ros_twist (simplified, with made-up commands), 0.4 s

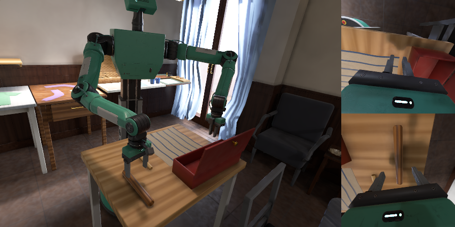R 734 -168 95, -1 1 -100, 40 -92 -1, 78. L 556 352 92, 1 1 -100, 97 24 1, 24. Base. Camera 1326 -336 605, -83 42 -38, 41 91 9

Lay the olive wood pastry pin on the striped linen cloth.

right_twist: {linear: {x: 0.043, y: 0.035, z: -0.088}, angular: {x: -0.01, y: 0.00, z: -0.27}}
right_gripper: {position: 0.078}
left_twist: {linear: {x: 0.000, y: 0.001, z: 0.000}, angular: {x: 0.00, y: 0.00, z: 0.00}}
left_gripper: {position: 0.024}
cmd_vel: {linear: {x: 0.000, y: 0.000}, angular: {z: 0.000}}
